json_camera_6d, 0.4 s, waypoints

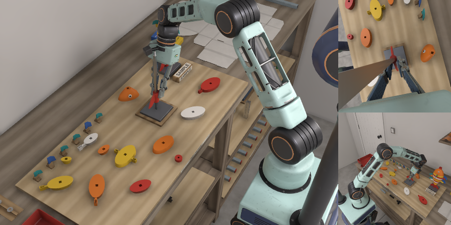R -40 -79 1524, -16 87 47, -85 -36 39, 18. Base. Camera 1121, 0 -71 -70
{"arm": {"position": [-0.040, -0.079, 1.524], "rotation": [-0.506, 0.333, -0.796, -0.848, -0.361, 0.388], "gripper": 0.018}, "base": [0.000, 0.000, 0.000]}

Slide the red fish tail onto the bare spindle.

{"arm": {"position": [-0.040, -0.051, 1.551], "rotation": [-0.507, 0.335, -0.794, -0.847, -0.364, 0.387], "gripper": 0.014}, "base": [0.000, 0.000, 0.000]}
